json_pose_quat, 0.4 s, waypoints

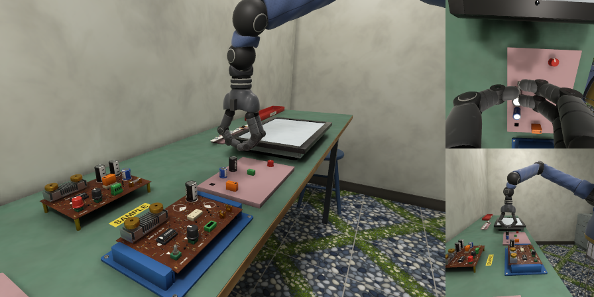R 755 -107 69, 1 -1 -100, -98 -18 -1, 0, tips 0 -13 159, 15 8 160, -15 9 160. Camera 279 472 311, 65 -69 -31, -73 -69 -1
{"arm": {"position": [0.755, -0.107, 0.069], "rotation": [0.000, 0.768, -0.641, 0.006], "gripper": 0.000, "thumb": [0.000, -0.013, 0.159], "index": [0.015, 0.008, 0.160], "middle": [-0.015, 0.009, 0.160]}}

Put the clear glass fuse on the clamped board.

{"arm": {"position": [0.724, -0.061, 0.094], "thumb": [0.000, -0.010, 0.156], "index": [0.015, 0.006, 0.159], "middle": [-0.015, 0.007, 0.159]}}
